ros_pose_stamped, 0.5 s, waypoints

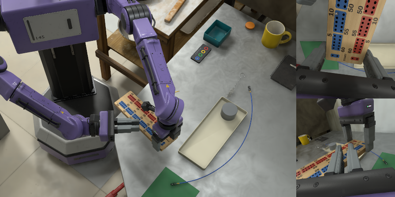R 597 214 174, 20 98 0, 98 -20 0, 13. L 654 306 139, 0 0 -100, -48 88 -1, 80. Camera 1282 78 1485, -51 13 -85, 24 97 1
right_pose: {position: {x: 0.5973, y: 0.2142, z: 0.1741}, orientation: {x: -0.547, y: -0.446, z: -0.548, w: 0.449}}
right_gripper: {position: 0.0131}
left_pose: {position: {x: 0.6544, y: 0.3060, z: 0.1390}, orientation: {x: -0.246, y: 0.969, z: -0.003, w: 0.002}}
left_gripper: {position: 0.0797}

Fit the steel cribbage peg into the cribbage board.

right_pose: {position: {x: 0.6032, y: 0.2444, z: 0.1626}, orientation: {x: -0.546, y: -0.449, z: -0.548, w: 0.446}}
left_pose: {position: {x: 0.6534, y: 0.3061, z: 0.1398}, orientation: {x: -0.246, y: 0.969, z: -0.002, w: -0.002}}
left_gripper: {position: 0.0695}
